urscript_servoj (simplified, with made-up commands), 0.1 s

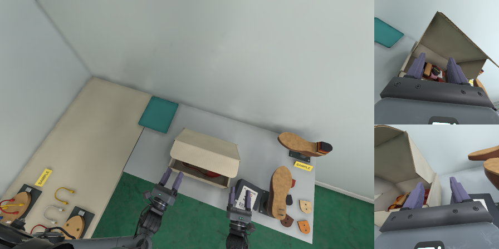R joints -19 26 -54 79 58 26 -138, 328 -197 970, 99 14 -2, 14 -98 -12, 62. L joints -20 25 -66 95 66 12 -136, 295 108 1027, 99 -9 -10, -3 -90 43, 54. Torso joints 681. Base. Head 20 66. Camera 216 21 1791, 38 14 -91, 34 -94 0
right: servoj([-0.3291, 0.4617, -0.9384, 1.3740, 1.0184, 0.4504, -2.4033])
right: rq_move(87)
left: servoj([-0.3409, 0.4290, -1.1552, 1.6611, 1.1542, 0.2162, -2.3668])
left: rq_move(110)
set_torso([0.681])
set_base([0.000, 0.000, 0.0000])
set_head([0.3492, 1.1502])

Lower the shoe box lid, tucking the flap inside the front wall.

right: servoj([-0.2490, 0.6867, -0.9611, 1.5090, 0.8269, 0.3158, -2.3814])
right: rq_move(74)
left: servoj([-0.3472, 0.5226, -1.1713, 1.9207, 1.0305, 0.0249, -2.3095])
